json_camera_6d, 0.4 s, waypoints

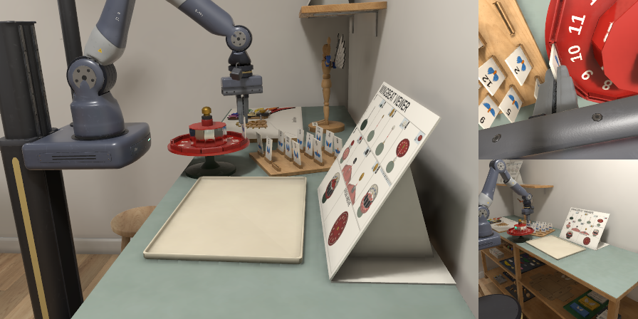R 12 -116 1298, 5 96 28, -99 9 -14, 2. Base. Camera 398, -5 -96 -28
{"arm": {"position": [0.012, -0.116, 1.298], "rotation": [0.158, 0.267, -0.951, -0.986, 0.093, -0.138], "gripper": 0.002}, "base": [0.000, 0.000, 0.000]}

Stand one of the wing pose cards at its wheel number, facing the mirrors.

{"arm": {"position": [0.007, -0.123, 1.319], "rotation": [0.361, 0.239, -0.902, -0.931, 0.144, -0.335], "gripper": 0.017}, "base": [0.000, 0.000, 0.000]}
